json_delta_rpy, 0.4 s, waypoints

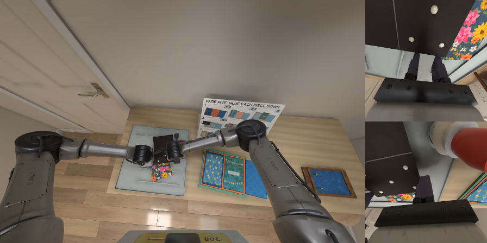R 326 34 57, -1 -2 -100, 15 -99 1, 0. L 314 189 57, 1 1 -100, -99 -15 -1, 30. Base. Head 0 66. Camera 220 0 802, 41 0 -91, 0 -100 0

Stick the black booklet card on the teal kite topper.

{"right": {"position": {"x": -1.6, "y": 1.6, "z": 0.4}, "rotation": {"roll": 0.4, "pitch": 0.0, "yaw": 0.1}}, "left": {"position": {"x": -0.7, "y": -2.2, "z": 0.2}, "rotation": {"roll": -0.4, "pitch": 0.1, "yaw": 0.0}}, "base": {"forward": -7.4, "left": -104.0, "turn_left": 14.1}}
